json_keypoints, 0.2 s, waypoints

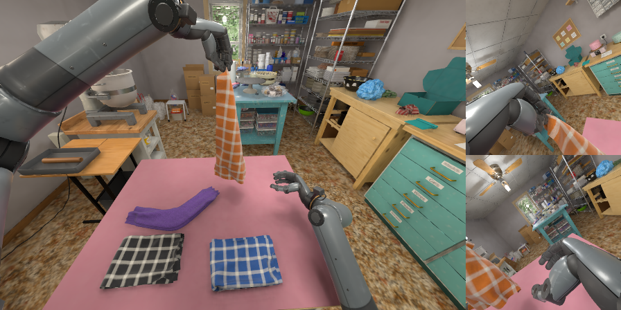R 570 -172 260, 40 87 -28, 91 -42 -1, 40, tips 17 18 123, 26 75 125, 6 75 125, -15 75 121. L 635 27 651, 31 -27 -91, -71 57 -41, 0, tips 17 -48 120, 25 -59 125, 6 -51 122, -13 -51 121. Base. Head 0 37. Camera 137 0 719, 80 0 -60, 0 -100 0
{"right": {"points": [522.1, -276.9, 293.2, 542.8, -159.6, 259.8, 597.5, -184.9, 259.2], "thumb": [16.5, 18.2, 123.1], "index": [26.1, 74.6, 124.8], "middle": [5.6, 75.3, 124.6], "ring": [-15.1, 74.9, 121.1]}, "left": {"points": [597.7, 60.0, 760.2, 628.1, 33.0, 646.8, 642.2, 21.6, 655.1], "thumb": [16.6, -48.3, 120.2], "index": [24.5, -58.5, 124.7], "middle": [5.6, -51.2, 121.9], "ring": [-12.9, -51.1, 120.9]}, "base": [0.0, 0.0, 0.000], "head": [-0.001, 0.648]}

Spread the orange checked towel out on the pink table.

{"right": {"points": [518.3, -273.2, 293.5, 542.9, -156.8, 260.2, 596.1, -183.4, 259.6], "thumb": [16.6, 18.0, 123.1], "index": [25.9, 74.7, 124.8], "middle": [5.6, 74.7, 124.5], "ring": [-14.9, 75.0, 121.1]}, "left": {"points": [601.4, 60.7, 757.6, 633.3, 30.0, 645.7, 649.2, 21.5, 654.3], "thumb": [20.6, -70.6, 107.8], "index": [22.5, -37.7, 115.6], "middle": [5.6, -47.6, 119.9], "ring": [-13.2, -52.8, 120.9]}, "base": [0.1, 0.0, 0.000], "head": [-0.001, 0.654]}
